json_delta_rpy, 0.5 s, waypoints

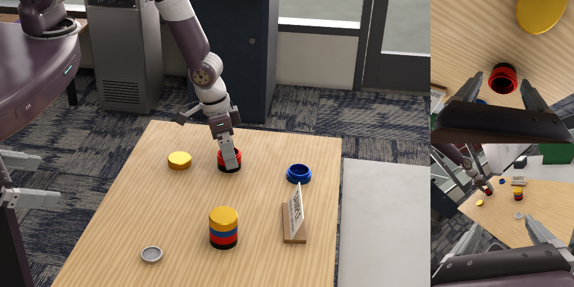R 242 -241 222, 58 65 -50, 69 -71 -12, 94. L 480 177 36, 24 0 -97, -30 95 -7, 82. Base. Camera 729 -942 807, -21 81 -54, 97 24 -2

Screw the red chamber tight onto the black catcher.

{"right": {"position": {"x": 0.5, "y": -0.3, "z": 0.0}, "rotation": {"roll": -0.1, "pitch": -0.1, "yaw": 0.0}}, "left": {"position": {"x": -0.9, "y": -0.2, "z": 1.1}, "rotation": {"roll": -0.8, "pitch": 13.4, "yaw": 63.0}}, "base": {"forward": 0.0, "left": -0.2, "turn_left": 0.0}}
